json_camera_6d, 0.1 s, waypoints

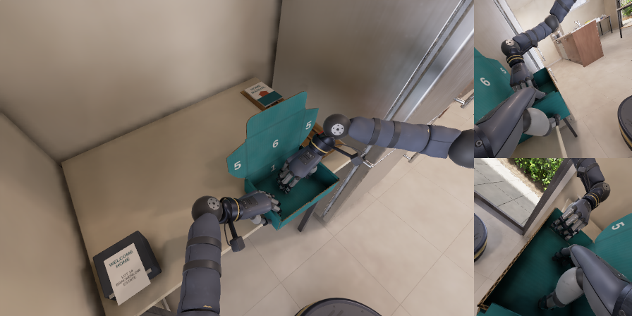R 200 83 762, -1 59 81, -84 44 -33, 82, tips 13 -1 125, 20 94 126, 4 97 125, -13 97 122, -27 97 106. L 95 183 680, 39 57 73, -80 60 -5, 5, tips 20 -46 121, 21 -67 124, 5 -65 121, -17 -63 118, -31 -99 105. Base. Camera 1474, -2 -61 -79
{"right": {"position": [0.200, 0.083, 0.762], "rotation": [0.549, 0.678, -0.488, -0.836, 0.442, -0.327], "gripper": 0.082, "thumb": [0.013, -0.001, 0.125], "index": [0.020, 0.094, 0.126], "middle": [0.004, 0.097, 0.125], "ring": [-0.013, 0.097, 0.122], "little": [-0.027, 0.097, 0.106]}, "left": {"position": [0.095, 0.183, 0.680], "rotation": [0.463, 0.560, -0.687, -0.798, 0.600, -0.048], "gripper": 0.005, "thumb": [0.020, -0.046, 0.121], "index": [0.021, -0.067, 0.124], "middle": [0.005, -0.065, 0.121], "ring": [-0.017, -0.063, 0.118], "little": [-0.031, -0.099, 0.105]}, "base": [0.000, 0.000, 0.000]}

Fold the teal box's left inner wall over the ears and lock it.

{"right": {"position": [0.204, 0.095, 0.778], "rotation": [0.553, 0.667, -0.499, -0.832, 0.464, -0.304], "gripper": 0.085, "thumb": [0.015, -0.002, 0.125], "index": [0.021, 0.097, 0.125], "middle": [0.004, 0.097, 0.125], "ring": [-0.013, 0.097, 0.122], "little": [-0.028, 0.099, 0.105]}, "left": {"position": [0.098, 0.187, 0.694], "rotation": [0.404, 0.441, -0.801, -0.788, 0.612, -0.060], "gripper": 0.001, "thumb": [0.020, -0.069, 0.109], "index": [0.021, -0.065, 0.123], "middle": [0.005, -0.058, 0.118], "ring": [-0.016, -0.056, 0.115], "little": [-0.028, -0.099, 0.105]}, "base": [0.000, 0.000, 0.001]}
